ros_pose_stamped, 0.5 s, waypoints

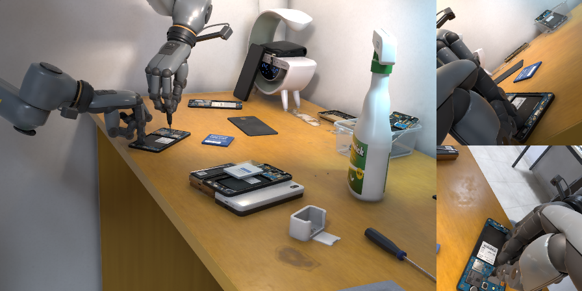R 545 -144 67, 0 0 -100, -97 -26 0, 1, tips 17 37 123, 24 54 124, 6 55 124, -14 43 56. L 464 -154 16, 46 -13 -88, -85 23 -48, 0, tips 23 -43 81, 23 -40 121, 6 -44 75, -13 -40 67. Base. Camera -174 -1048 377, 65 68 -32, 73 -68 4
right_pose: {position: {x: 0.5447, y: -0.1443, z: 0.0671}, orientation: {x: 0.792, y: -0.610, z: 0.001, w: 0.000}}
right_gripper: {position: 0.0005}
right_thumb: {thumb_x: 0.0169, thumb_y: 0.0374, thumb_z: 0.1229}
right_index: {index_x: 0.0241, index_y: 0.0536, index_z: 0.1239}
right_middle: {middle_x: 0.0056, middle_y: 0.0553, middle_z: 0.1243}
right_ring: {ring_x: -0.0136, ring_y: 0.0431, ring_z: 0.0563}
left_pose: {position: {x: 0.4641, y: -0.1538, z: 0.0158}, orientation: {x: -0.589, y: 0.769, z: -0.199, w: 0.149}}
left_gripper: {position: 0.0000}
left_thumb: {thumb_x: 0.0234, thumb_y: -0.0433, thumb_z: 0.0807}
left_index: {index_x: 0.0229, index_y: -0.0405, index_z: 0.1209}
left_middle: {middle_x: 0.0056, middle_y: -0.0437, middle_z: 0.0751}
left_ring: {ring_x: -0.0131, ring_y: -0.0405, ring_z: 0.0666}
base: {forward: 0.0000, left: 0.0000, turn_left: 0.000}

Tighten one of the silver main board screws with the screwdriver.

right_pose: {position: {x: 0.5465, y: -0.1460, z: 0.0684}, orientation: {x: 0.792, y: -0.610, z: 0.001, w: 0.000}}
right_gripper: {position: 0.0000}
right_thumb: {thumb_x: 0.0180, thumb_y: 0.0525, thumb_z: 0.1176}
right_index: {index_x: 0.0241, index_y: 0.0486, index_z: 0.1220}
right_middle: {middle_x: 0.0056, middle_y: 0.0444, middle_z: 0.1185}
right_ring: {ring_x: -0.0135, ring_y: 0.0432, ring_z: 0.0563}
left_pose: {position: {x: 0.4652, y: -0.1523, z: 0.0090}, orientation: {x: -0.590, y: 0.770, z: -0.194, w: 0.150}}
left_thumb: {thumb_x: 0.0235, thumb_y: -0.0439, thumb_z: 0.0799}
left_index: {index_x: 0.0229, index_y: -0.0365, index_z: 0.1189}
left_middle: {middle_x: 0.0056, middle_y: -0.0436, middle_z: 0.0756}
left_ring: {ring_x: -0.0131, ring_y: -0.0405, ring_z: 0.0665}
